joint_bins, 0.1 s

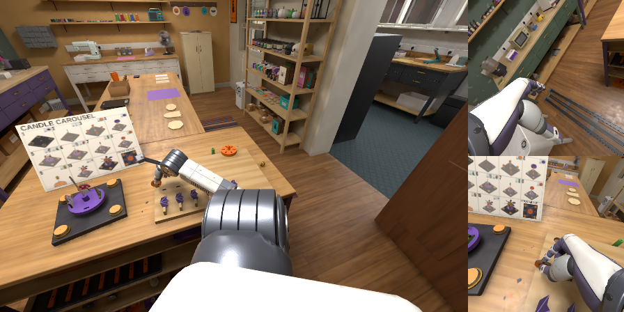R joints -11 38 29 106 24 -68 64, 473 -576 79, 44 18 -88, 40 -92 1, 0, tips 15 39 124, 17 55 125, 6 44 67, -10 40 59, -21 40 54. L joints 58 55 -31 112 58 -96 35, 554 313 302, 0 0 -100, -100 0 0, 96, tips 15 12 123, 21 -106 124, 4 -106 125, -13 -107 122, -28 -104 102. Torso joints 766. Base. Head -81 37. Camera 63 -86 631, 13 -78 -61, -99 -16 0

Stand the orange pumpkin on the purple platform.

141 129 115 125 124 124 130 0 128 128 128 128 128 128 128 128 128 128 128 128 128 129 127 128 128 128 128 128 128 128 255 128 128 128 128 128 128 128 128 128 128 128 128 128 128 128 128 128 128 128 128 128
